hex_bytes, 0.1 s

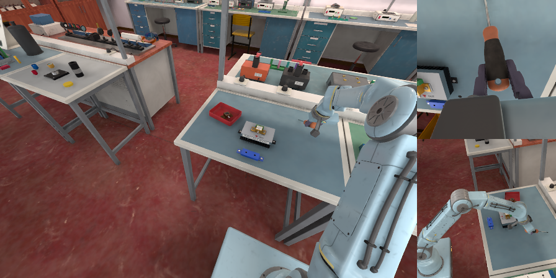R 462 505 543, 6 94 33, 98 1 -21, 31. Camera 599, 0 75 67, 100 0 0

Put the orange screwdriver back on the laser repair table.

7997F6895808729808B1F
